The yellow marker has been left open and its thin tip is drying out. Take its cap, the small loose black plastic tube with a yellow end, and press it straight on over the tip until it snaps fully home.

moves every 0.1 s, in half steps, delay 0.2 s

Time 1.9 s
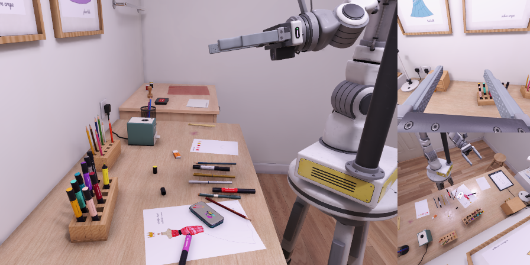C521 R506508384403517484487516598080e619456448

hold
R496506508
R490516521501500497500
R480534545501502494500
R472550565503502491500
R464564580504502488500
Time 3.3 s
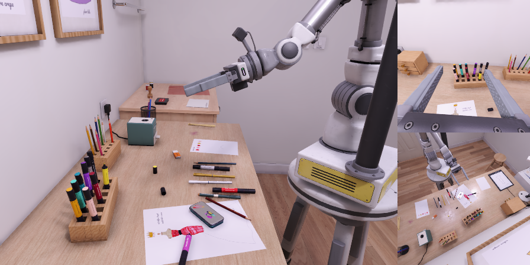C521 R490540421408538490494513599073e607456450

R474566566504504488500
R472576572504504485495e429514538
R469582579505504482500e421522558
R468584582505504482496e421528573
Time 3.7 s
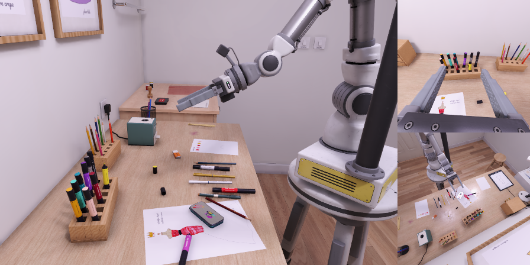C521 R485555436413548493498510600063e595458453

R469586579505502482500e421536580
R469588579503504483495e424544588
R469588579504504485500e429552591
R469590576504504485495e436556580
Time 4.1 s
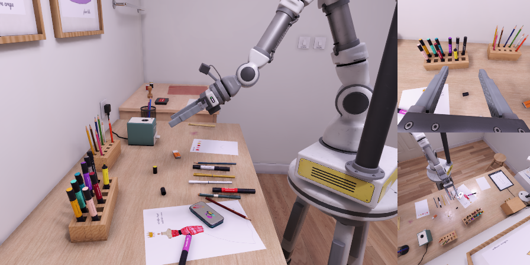C521 R478572452419558497501507600054e580465469

R469592576504502485500
R470594573503502483495
R471594571504504485500
R470596566504504485500
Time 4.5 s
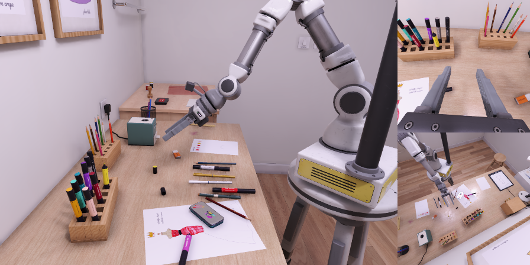C521 R473588465424565499503505600044e567477483

R470596559504504485500
R469596555505502487500
R475582538503502491500
R481562522503502493500
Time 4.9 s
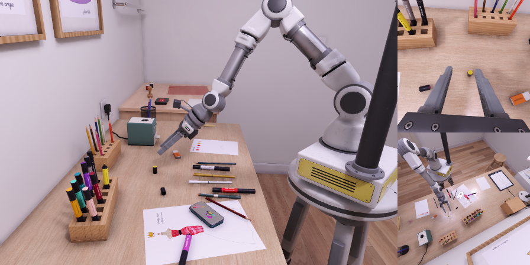C521 R466610478432573503505501600044e556490489

R490536510
R495516503
hold
hold
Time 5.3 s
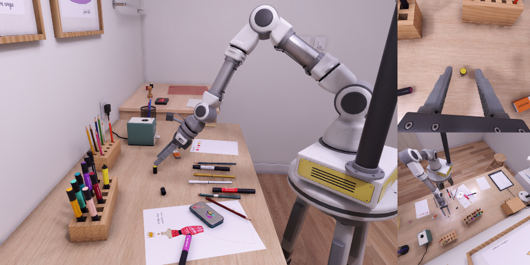C521 R464616480434575504506500600044e551496490

R496508498
R492520498499500498493
R487534499e479528497
R486540500500500500497
R487538499
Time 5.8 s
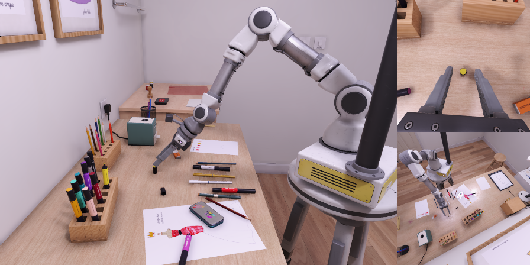C521 R463619480434575504506500600037e548499490

R491528501
R496514501
hold
hold
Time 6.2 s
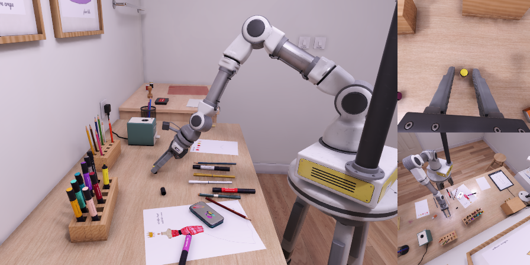C521 R461625480434575504506500600034e545505490

R500500500500500500466
hold
hold
hold
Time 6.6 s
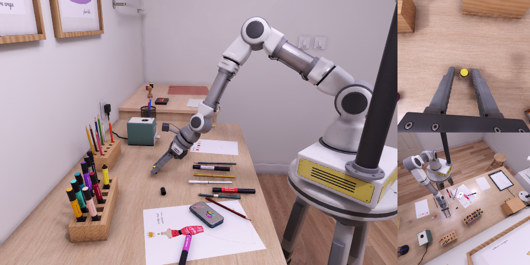C521 R461626480434575504506500600016e545505490

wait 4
R499484498
R498466497
R497440488500498500500
R494424477500496500500
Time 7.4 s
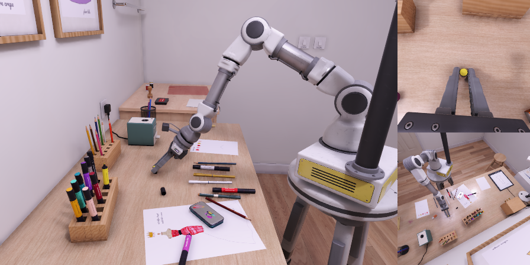C521 R461624480434575504506500600016e546502489

R490412461500496500500
R487412449500496500500
R481416433499494498500
R478426425499494498500
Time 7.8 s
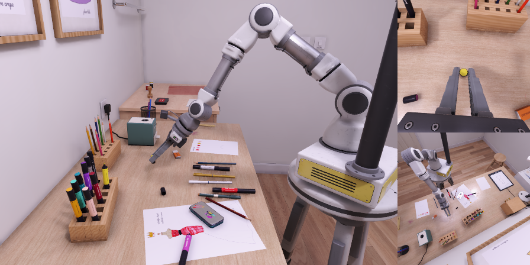C521 R459609474434575503504500600016e551490481

R474436416500494500500
R469444412501494502500
R464452408500494500500
R462458408500496500500
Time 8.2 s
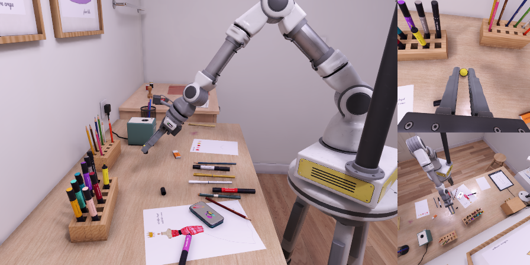C521 R454593457434575499499500600016e553482463

R457468408500496500500
R456478417501496502500
R461488435
R471494454500498500500e491518455
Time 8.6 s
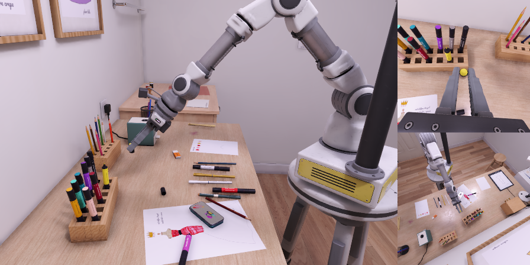C521 R447587442434575497497500600016e553483442

R485498478
hold
hold
R500500500
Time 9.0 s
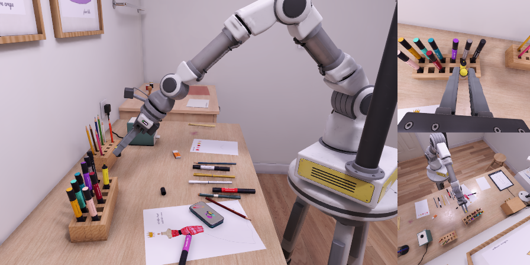C521 R442586434434575497495500600016e551485436

hold
R493500500
R483502500
R468504500
R456504499
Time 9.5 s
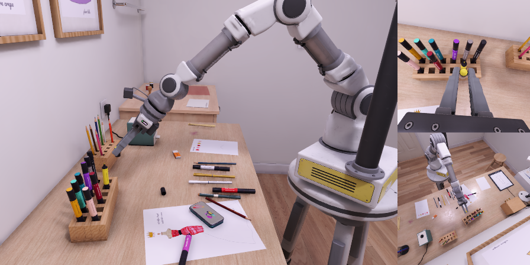C521 R441586434434575497495500600016e551486436

R454510500
R466520499
R481528501
R493526500
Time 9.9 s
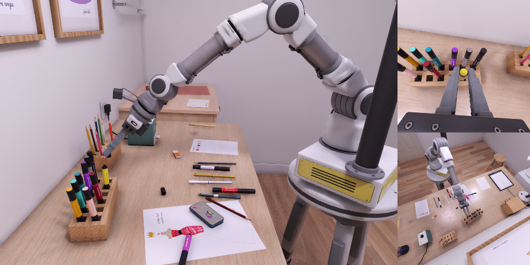C521 R433587433434575497495500600016e546493434

R497522499
R500522500
R500522500
R503520501502500499500
